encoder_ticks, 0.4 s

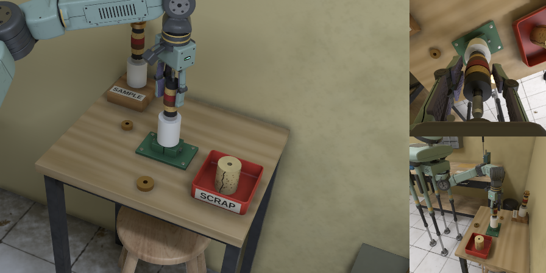R joints -37 108 80 83 73 102 141, 772 -66 185, 0 0 -100, -19 -98 0, 46. Torso joints 561. Camera -56 -686 920, 66 41 -64, 59 -80 10
1624,3275,2953,2996,2881,3206,3658,46,561

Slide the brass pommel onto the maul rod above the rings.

1648,3324,2922,2926,2852,3262,3682,46,561
